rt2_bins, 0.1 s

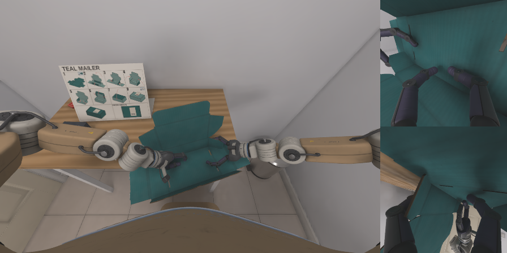R 376 -96 888, 28 78 -55, -96 18 -23, 91, tips 0 -51 147, 0 56 145. L 320 41 885, 26 -56 -79, -32 72 -62, 19, tips 0 16 144, 0 -19 147. Base. Head 0 52. Camera 89 -1 1436, 62 0 -78, 0 -100 0

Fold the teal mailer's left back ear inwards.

0 128 128 128 128 128 128 97 128 128 128 128 129 128 128 128 128 128 128 128 199 128 129 129 128 128 128 128 128 128 128 128
